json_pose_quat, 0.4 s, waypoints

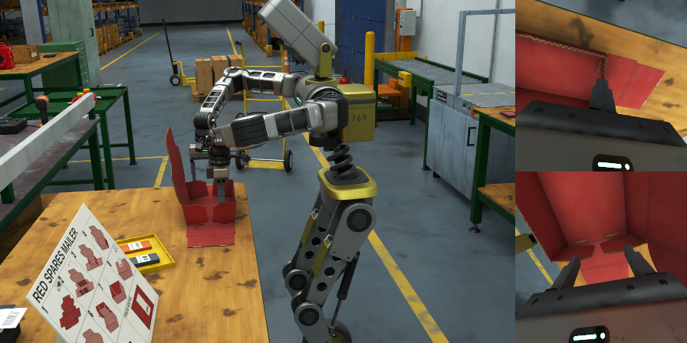R 434 -131 890, 1 0 -100, 100 1 1, 80. L 386 107 889, 3 -1 -100, -1 100 -1, 0. Base. Camera 391 1756 1514, -7 -95 -31, -100 9 -3
{"right": {"position": [0.434, -0.131, 0.890], "rotation": [0.002, 0.704, 0.710, 0.005], "gripper": 0.080}, "left": {"position": [0.386, 0.107, 0.889], "rotation": [0.013, -0.004, 1.000, -0.003], "gripper": 0.000}, "base": [0.000, 0.000, 0.000]}

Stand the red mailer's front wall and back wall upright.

{"right": {"position": [0.431, -0.132, 0.874], "rotation": [0.000, 0.704, 0.710, 0.001]}, "left": {"position": [0.381, 0.111, 0.903], "rotation": [0.001, -0.003, 1.000, -0.002]}}
